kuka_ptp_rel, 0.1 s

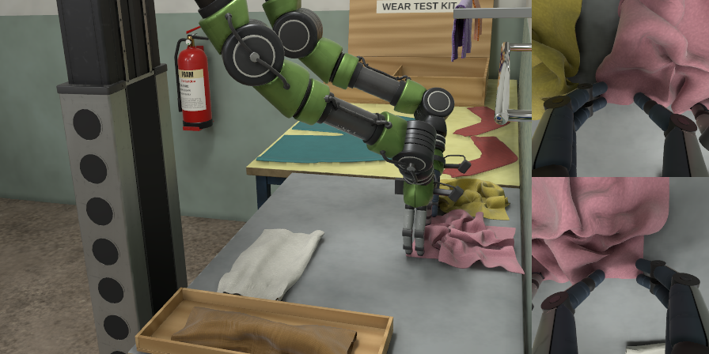R joints -25 22 41 47 -52 91, 507 46 820, 0 1 -100, -4 -100 -1, 42, tips 0 -30 145, 12 29 147, -12 29 146. L joints 6 15 52 42 -75 71, 515 191 820, 0 -1 -100, 3 -100 1, 35, tips 0 27 145, 12 -26 147, -12 -26 147. Torso joints 824. Base. Camera 628 -1185 1405, -32 89 -34, 95 32 -5

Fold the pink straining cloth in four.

R: PTP_REL {A1 0.00, A2 0.36, A3 -0.99, A4 0.36, A5 0.43, A6 -0.58}
R: GRIP(41.7)
L: PTP_REL {A1 0.00, A2 0.24, A3 -0.74, A4 0.09, A5 0.37, A6 -0.35}
L: GRIP(35.5)
